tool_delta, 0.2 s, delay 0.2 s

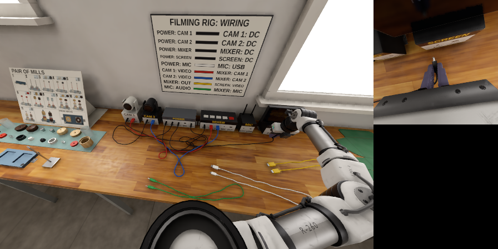R 505 556 476, 4 94 34, 99 0 -11, 10. Base. Camera 1461, 0 70 72, 100 0 0

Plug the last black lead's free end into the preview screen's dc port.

R503510505500500500490 B500500500
